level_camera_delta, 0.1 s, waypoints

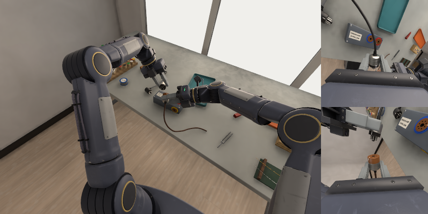R 24 497 482, -89 40 20, 44 88 19, 30. L 14 494 584, 48 86 -18, 84 -51 -19, 30. Camera 656, 0 75 66, 100 0 0

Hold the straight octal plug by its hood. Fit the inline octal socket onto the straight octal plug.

R479492496489525524470 L519492497501518488470
